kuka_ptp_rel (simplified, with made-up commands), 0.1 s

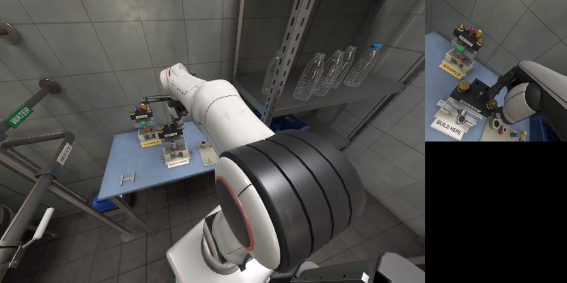R joints 16 -14 115 -19 49 -2, 541 -131 1030, 0 0 -100, 92 -39 0, 3, tips 7 49 177, 35 82 179, 9 63 99, -14 58 88, -31 58 79. Torso joints 391. Base. Camera 3 103 1461, 54 -46 -70, -65 -76 0

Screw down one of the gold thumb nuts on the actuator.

GRIP(0.0)
SET_thumb({thumb_x 1.7, thumb_y -0.6, thumb_z -0.5})
SET_index({index_x -1.8, index_y 0.2, index_z -0.1})
